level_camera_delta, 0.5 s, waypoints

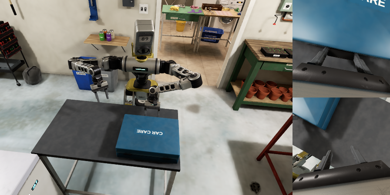R -279 847 963, 19 94 -28, -83 0 -56, 58. L 72 966 903, -5 89 -45, -99 0 11, 80. Base. Camera 1040, 2 65 76, 100 -4 0

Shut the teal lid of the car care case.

R500500499500500500500 L500503500501501500524
